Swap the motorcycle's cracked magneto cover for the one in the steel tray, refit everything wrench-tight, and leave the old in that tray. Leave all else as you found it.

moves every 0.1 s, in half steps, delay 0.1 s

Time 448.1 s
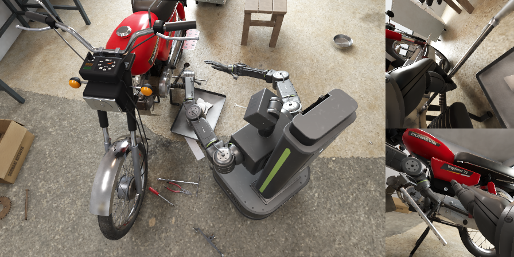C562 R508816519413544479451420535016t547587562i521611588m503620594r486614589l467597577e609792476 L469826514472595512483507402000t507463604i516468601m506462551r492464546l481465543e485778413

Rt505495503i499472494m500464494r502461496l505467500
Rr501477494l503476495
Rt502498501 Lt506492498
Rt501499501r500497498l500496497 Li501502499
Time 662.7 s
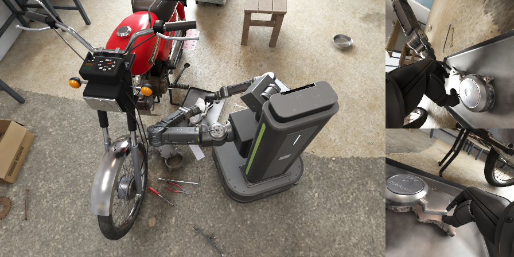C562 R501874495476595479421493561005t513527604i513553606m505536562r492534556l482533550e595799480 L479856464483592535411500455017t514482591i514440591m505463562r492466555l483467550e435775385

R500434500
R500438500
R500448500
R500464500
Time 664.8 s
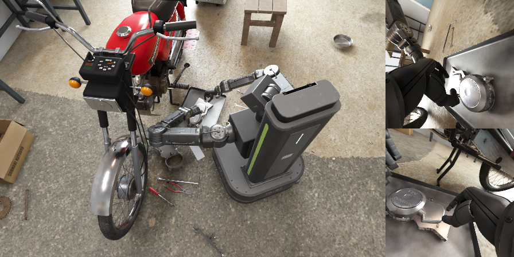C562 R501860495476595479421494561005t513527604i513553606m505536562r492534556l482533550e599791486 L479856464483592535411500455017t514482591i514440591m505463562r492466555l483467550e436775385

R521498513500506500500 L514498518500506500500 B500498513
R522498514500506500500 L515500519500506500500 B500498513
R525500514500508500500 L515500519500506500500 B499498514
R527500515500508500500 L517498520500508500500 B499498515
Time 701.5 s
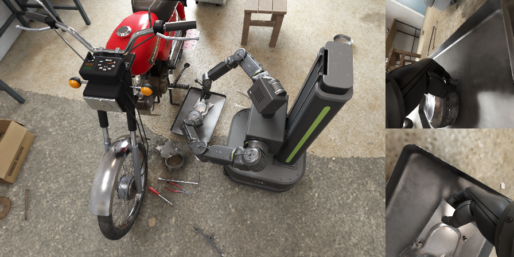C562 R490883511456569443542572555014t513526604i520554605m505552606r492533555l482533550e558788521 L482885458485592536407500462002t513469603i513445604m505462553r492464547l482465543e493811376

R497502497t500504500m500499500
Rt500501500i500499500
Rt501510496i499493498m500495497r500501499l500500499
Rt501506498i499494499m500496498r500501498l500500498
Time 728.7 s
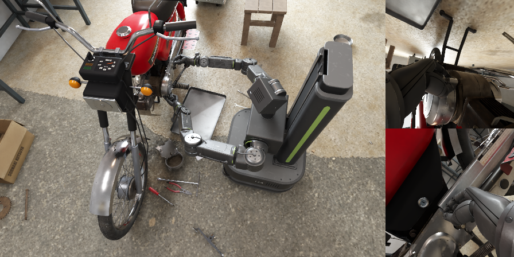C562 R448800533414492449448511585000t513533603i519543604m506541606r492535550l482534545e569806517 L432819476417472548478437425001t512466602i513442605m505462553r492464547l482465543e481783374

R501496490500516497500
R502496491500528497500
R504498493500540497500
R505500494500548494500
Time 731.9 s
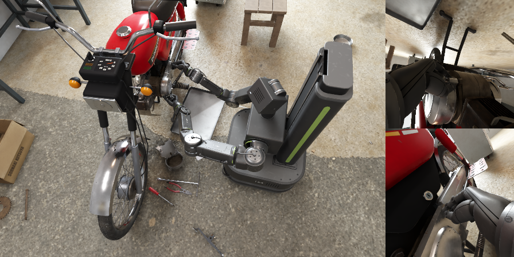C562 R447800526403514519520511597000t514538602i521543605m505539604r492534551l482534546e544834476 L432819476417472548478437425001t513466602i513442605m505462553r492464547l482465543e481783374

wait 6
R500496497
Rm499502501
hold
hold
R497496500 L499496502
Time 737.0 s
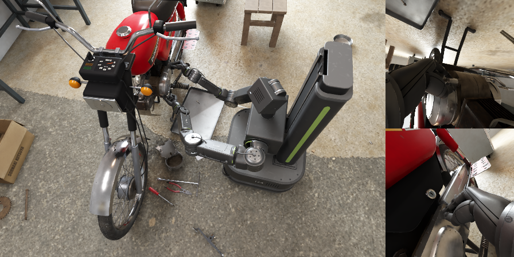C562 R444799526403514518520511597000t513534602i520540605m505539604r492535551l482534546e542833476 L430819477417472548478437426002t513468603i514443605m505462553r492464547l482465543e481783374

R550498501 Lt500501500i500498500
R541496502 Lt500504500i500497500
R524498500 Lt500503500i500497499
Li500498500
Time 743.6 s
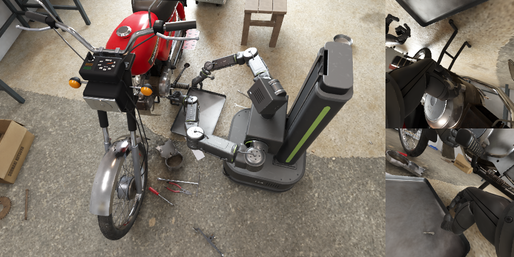C562 R482858513492594468407482469009t515524590i515555591m505536562r492533556l482533550e573790523 L439820476402495520488436424014t513480605i513442606m505464562r492466555l482467550e484780382

R505546483527462487500
R505564483525464487500
R503580484522468487500
R502584489515480492500
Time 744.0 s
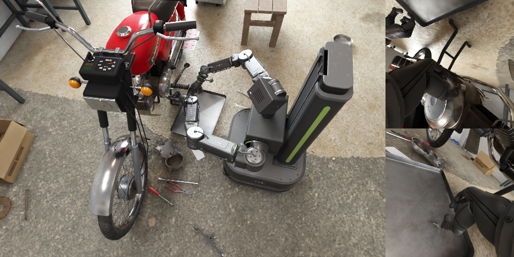C562 R483867511505598483415495448009t515524590i515555591m505536562r492533556l482533550e565792521 L439820476402495520488436424014t513480605i513442606m505464562r492466555l482467550e484780382

R501574493
R500548497
hold
hold
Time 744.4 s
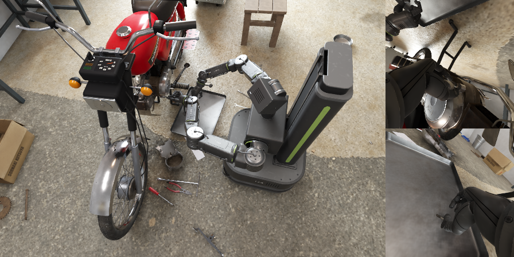C562 R483879510509599488418500442009t515524590i515555591m505536562r492533556l482533550e559799518 L439820476402495520488436424014t513480605i513442606m505464562r492466555l482467550e484780382

hold
R501498498
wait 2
R500508500 L497500500t500499500i500502500
R500520500 L492500501t501486496i502514496m500500499r500500499l500500499e503512497
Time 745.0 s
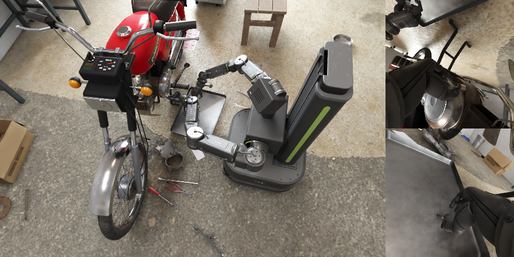C562 R483879510508599488418500442009t515524590i515555591m505536562r492533556l482533550e559799518 L439820476402495520488436424014t513480605i513442606m505464562r492466555l482467550e484780382

R500536500 L487500502t500497500i500503500m500499500r499500500l500500501e503518503
R500544500501498498500 L483500501498500499500t501489497i501511497l500500499e503520500
R501544498 L486500501t503478491i504521490m500500498r500500498l500499498e503518500
R501532498 L489500501t500503501i499496501m500500501r500500501l501500500e503518500
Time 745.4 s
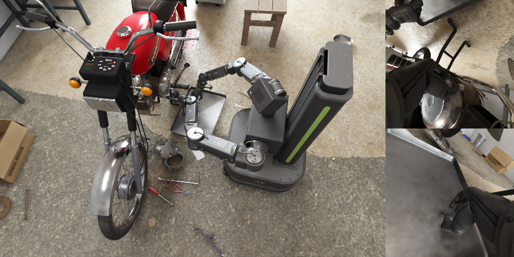C562 R483884510509599488418500442009t515524590i515555591m505536562r492533556l482533550e557802515 L437820477402495520488436424003t513472603i513450605m505463562r491466555l482467550e484782382

R501518498 Lt499508503i498490503m500500501r500500501l500500501
Lt499512503
R500502500 Lt499514504i499495501
Lt499515504i500499500
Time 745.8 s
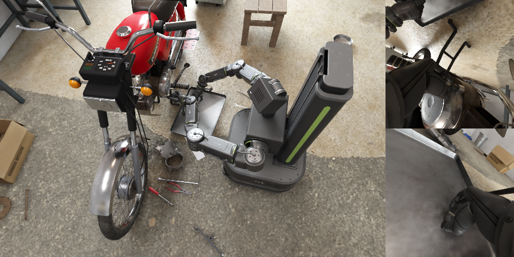C562 R483889510509599488419501442009t515524590i515555591m505536562r492533556l482533550e555805513 L437821477402496521487435425000t513467602i513447605m505463563r491466556l482467550e484784381

L489496498t499516504
Lt500518504
Lt500519504
Lt500520503
Lt500521503
Lt500522503
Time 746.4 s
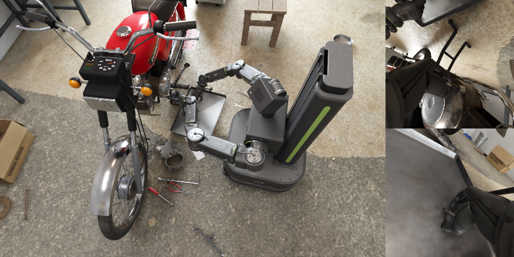C562 R483889510509599488419501442009t515524590i515555591m505536562r492533556l482533550e555805513 L437821477402495521487435425007t513475604i513446605m505463563r491466556l482467550e485785382

L501498498t500504500i500496500
L510496498t500494499
L513496498t500491499e499512492
L510496498t500493499e501518490
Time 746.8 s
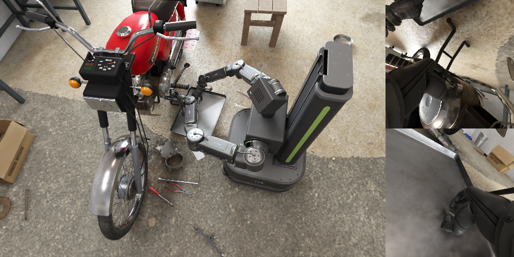C562 R483889510509599488419501442009t515524590i515555591m505536562r492533556l482533550e555805513 L436820477402496520487435425020t513486606i513444605m505463563r491466556l482467550e484784381

L501498498e502522494
L493496499e503516497
L489498501e504516498
L489498501e504514501
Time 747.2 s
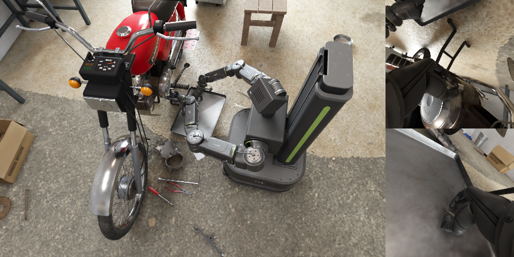C562 R483889510509599488419501442009t515524590i515555591m505536562r492533556l482533550e555805513 L436820477402496521487435425014t513479605i513442605m505463563r491466556l482467550e484787380

L492498501e504514501
hold
hold
hold
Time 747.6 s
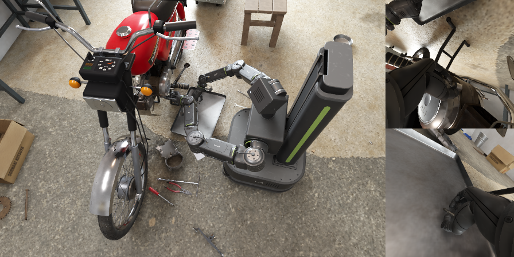C562 R483889510509599488419501442009t515524590i515555591m505536562r492533556l482533550e555805513 L435820477402496521487435425014t513479605i513442605m505463563r491466556l482467550e485789380

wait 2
L503498500t500499500i500501500
L506498500t501486496i502514496m500500499r500500499l501500499e503510497
Lt500497500i500503500m500501500r501500500l501500500e504514495
L504500498t500489497i501510497m500500499r500500499
Lt502478490i503521490m500500497r500500498l500500498
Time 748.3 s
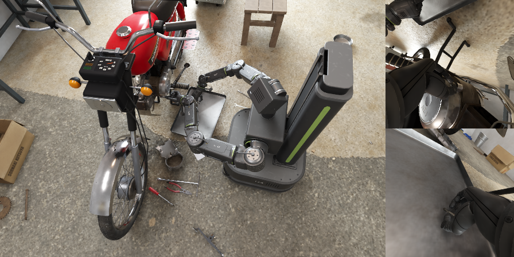C562 R483889510509599488419501442009t515524590i515555591m505536562r492533556l482533550e555805513 L435820477402496521487435425004t513473604i514449604m505463562r492466555l482467550e485790380

Lt503470485i505528484m500500497l500500498
Lt503478489i503520490m500500497r500500497
Lt503483493i501514494m500500497l501500498
Lt501496498i501503498m500500502r500500502l500500501
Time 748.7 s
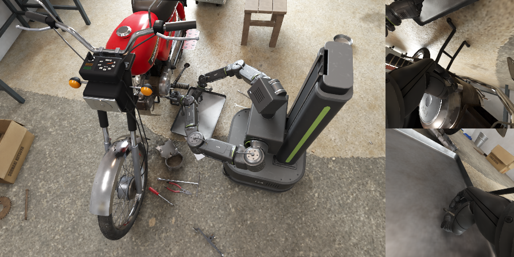C562 R483889510509599488419501442009t515524590i515555591m505536562r492533556l482533550e555805513 L436820477402496521487435425000t512469602i515455602m505463559r492466553l482467548e485791380

Lt499504500i499496500m500500504r500500503l500500502
Lt500505500i497492501r500500504l500500503
Lt501504500i497493501m500499503r500500503l500500503
Lt502502500i497497500m500499502
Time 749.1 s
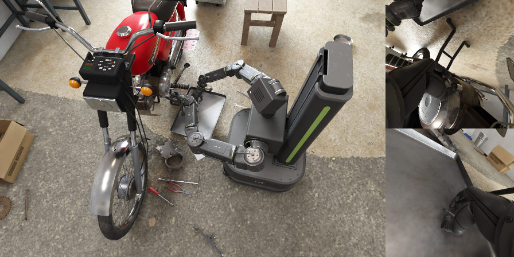C562 R483889510509599488419501442009t515524590i515555591m505536562r492533556l482533550e555805513 L436821477402496521487435425001t511472602i516452602m505463562r492467555l482467549e485791380

Lt503501500m500499502r500500502
Lt503499500i499501500m500500502l500500501
Lt502495499i500505499
Lt501490498i502510498r500500501l500500501
Lt500487497i502512497
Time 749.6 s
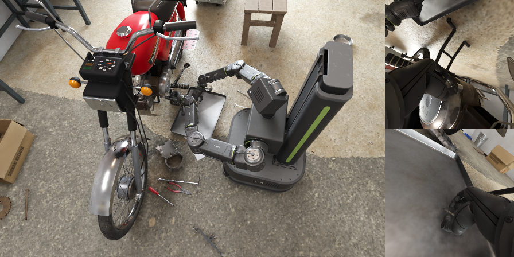C562 R483889510509599488419501442009t515524590i515555591m505536562r492533556l482533550e555805513 L436820477402496521487435425003t515472602i514451602m505463565r492467558l482467552e485791380

Lt498489497i502511497m500499501
Lr500499501l500500501
Lt498489496
Lt499488496i501511495
Li502511495
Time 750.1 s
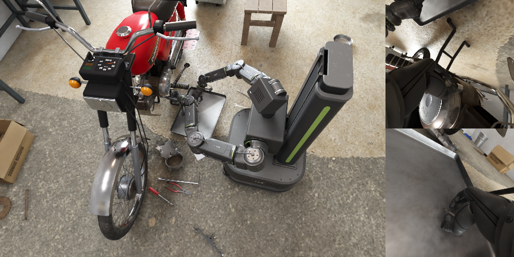C562 R483889510509599488419501442009t515524590i515555591m505536562r492533556l482533550e555805513 L436821477402496521487435425000t513470603i515454603m505462566r492466559l482467553e485791380

Lt501487497
Li503510496
Li501511496
hold
Lt495496499i502502500
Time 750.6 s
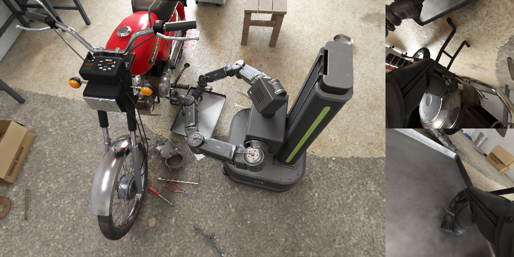C562 R483889510509599488419501442009t515524590i515555591m505536562r492533556l482533550e555805513 L436820477402496520487435425000t511469604i519455603m505462566r492466560l482467553e485791380

Lt492498499i504499500
Lt493499499i505498500
Lt498501499i502496500
Lt504504499i496494500
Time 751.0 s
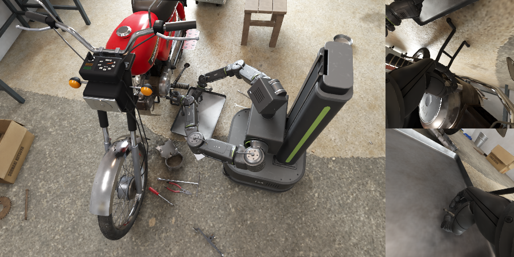C562 R483889510509599488419501442009t515524590i515555591m505536562r492533556l482533550e555805513 L436820477402496520487435425000t505468603i521457603m505462566r492466560l482467553e485791380

Lt508505499i491494500m500500501
L501498498t509504500i491496500
Lt506499499i495501499
Lt503493498i499507498
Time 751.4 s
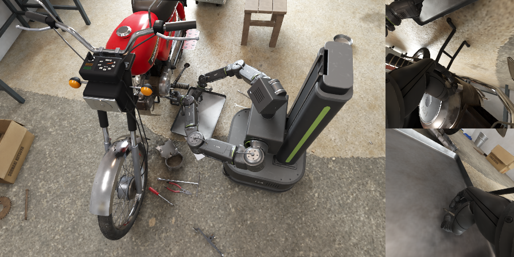C562 R483889510509599488419501442009t515524590i515555591m505536562r492533556l482533550e555805513 L436820477402496521487435425004t512472602i515450603m505462567r492466560l482467553e485791380

Lt501488497i502512497
Lt498489497i502512497
hold
Lt499489497
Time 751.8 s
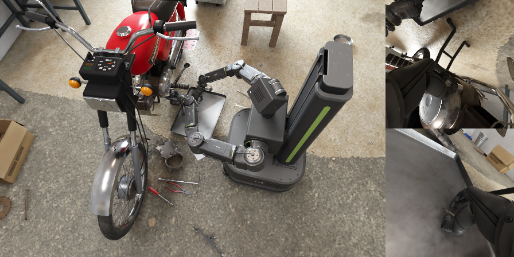C562 R483889510509599488419501442009t515524590i515555591m505536562r492533556l482533550e555805513 L436820477402496521487435425000t514470602i514454603m505462567r492466560l482467553e485791380

Li502511495
Lt500488496
hold
Lt501487496i502511496
hold
Lt502487497
Lt496496499i503504499
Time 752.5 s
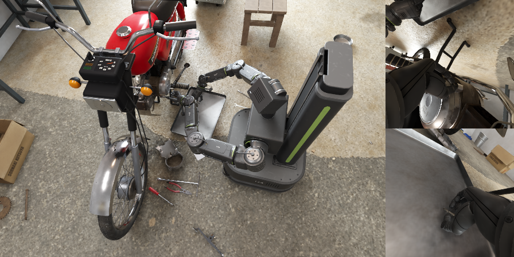C562 R483889510509599488419501442009t515524590i515555591m505536562r492533556l482533550e555805513 L436820477402496521487435425000t511469603i517454603m505462567r492466560l482467553e485791380

Lt493497499i504502499
Lt492498499i505500499
L502498501t496500499i503498499
Lt502504499i499495500
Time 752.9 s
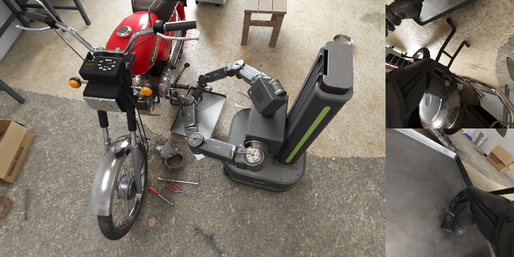C562 R483889510509599488419501442009t515524590i515555591m505536562r492533556l482533550e555805513 L436820477402496521487435425000t505468603i522457603m505462567r492466560l482467553e485791380

Lt507505499i493494500
Lt510505500i491495501
Lt508501500i493499500
Lt504495499i497505499
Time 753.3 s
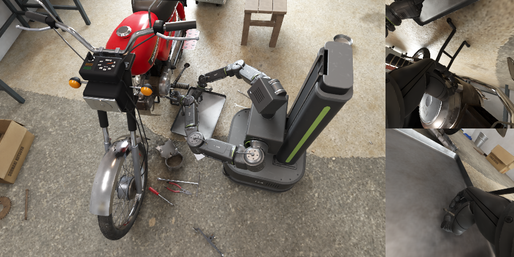C562 R483889510509599488419501442009t515524590i515555591m505536562r492533556l482533550e555805513 L436820477402496521487435425003t511472602i517450603m505462567r492466560l482467553e485791380

Lt501489497i501511497
Lt500488497i502512497
Lt498489497i502511496
hold
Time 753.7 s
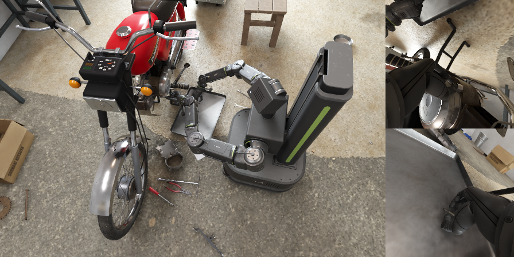C562 R483889510509599488419501442009t515524590i515555591m505536562r492533556l482533550e555805513 L436820477402496521487435425000t514470602i514454603m505462567r492466560l482467553e485791380

Lt499489496
Lt500488496i502511495
hold
Lt501487496i503511496
hold
Lt501487497
Li499511496
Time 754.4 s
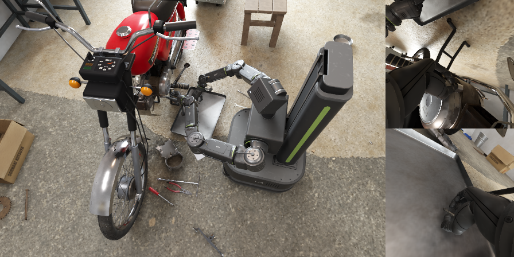C562 R483889510509599488419501442009t515524590i515555591m505536562r492533556l482533550e555805513 L436820477402496520487435425000t511469603i518455603m505462567r492466560l482467553e485791380

Lt495497499i502500500
Lt492499499i504498500
L502498501i504497500
Lt498502499i500495500
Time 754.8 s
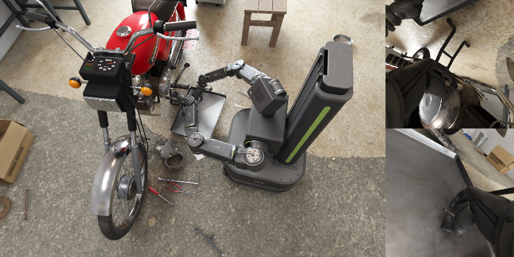C562 R483889510509599488419501442009t515524590i515555591m505536562r492533556l482533550e555805513 L436820476402496520487435425000t509468603i520458603m505462567r492466560l482467553e485791380

Lt505505499i495494500
Lt509505499i491494500
Lt509503500i492497500
Lt506498499i496502499
